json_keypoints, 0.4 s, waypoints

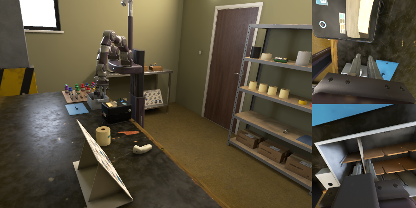R 338 177 930, 1 0 -100, -2 -100 0, 16. L 358 397 1081, 0 0 -100, 100 -1 0, 22. Base. Camera 833 2115 1622, -48 -81 -33, -87 49 5
{"right": {"points": [337.4, 176.9, 1049.7, 338.8, 194.4, 929.6, 338.1, 158.7, 929.7]}, "left": {"points": [358.7, 396.5, 1201.1, 379.6, 396.5, 1081.0, 337.3, 397.0, 1081.1]}, "base": [0.0, 0.0, 0.000]}

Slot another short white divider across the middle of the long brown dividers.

{"right": {"points": [340.8, 167.8, 1122.1, 341.6, 185.5, 1002.1, 342.3, 149.8, 1002.2]}, "left": {"points": [358.3, 396.0, 1201.3, 379.1, 396.0, 1081.3, 336.9, 396.5, 1081.4]}}
